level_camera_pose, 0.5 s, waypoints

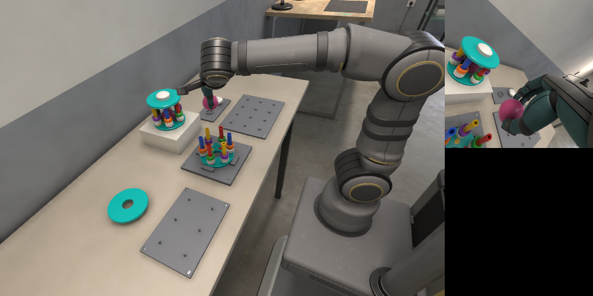R -60 346 566, -4 98 19, -19 -20 96, 37, tips 12 14 104, 18 63 105, 3 64 105. Base. Camera 545, -5 68 73, 100 7 0
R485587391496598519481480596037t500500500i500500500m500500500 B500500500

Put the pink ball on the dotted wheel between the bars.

R486602382496598522483478596022t501506499i500497499m500497499
